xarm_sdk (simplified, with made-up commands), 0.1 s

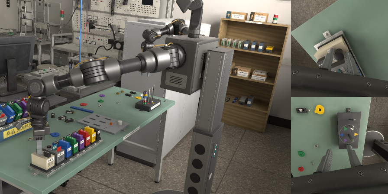R 504 -321 242, 0 0 -100, -97 -24 0, 39. L 421 731 91, 0 0 -100, 78 -62 0, 29. Base. Camera -517 1531 761, 45 -84 -31, -86 -50 9
right.set_servo_cartesian([503.8, -320.8, 242.5, 179.8, -0.1, -76.3])
right.set_gripper_position(298)
left.set_servo_cartesian([421.2, 731.3, 91.3, 179.8, -0.1, 51.5])
left.set_gripper_position(223)
base.move(0.0, 0.0, 0.0)

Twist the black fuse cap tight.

right.set_servo_cartesian([503.8, -320.9, 242.5, 179.8, -0.1, -76.3])
left.set_servo_cartesian([421.0, 731.6, 90.7, 179.9, -0.1, 78.3])
